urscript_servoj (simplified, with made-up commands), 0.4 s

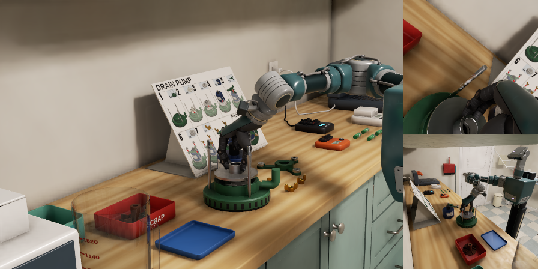R joints 94 34 -91 114 57 -84 82, 536 -11 95, 0 0 -100, 100 0 0, 27, tips 15 26 124, 24 67 126, 7 69 125, -10 43 56, -22 42 51. Torso joints 653. Camera -275 1090 523, 62 -74 -25, -77 -63 -3
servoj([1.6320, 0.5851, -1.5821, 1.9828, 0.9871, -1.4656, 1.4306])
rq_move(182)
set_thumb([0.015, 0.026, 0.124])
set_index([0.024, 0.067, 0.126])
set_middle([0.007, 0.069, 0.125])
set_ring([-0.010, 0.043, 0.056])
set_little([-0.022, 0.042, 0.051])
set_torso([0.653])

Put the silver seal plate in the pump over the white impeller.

servoj([1.6132, 0.5849, -1.5916, 1.9841, 0.9631, -1.4569, 1.4392])
rq_move(222)
set_thumb([0.018, 0.049, 0.117])
set_index([0.022, 0.056, 0.122])
set_middle([0.006, 0.058, 0.121])
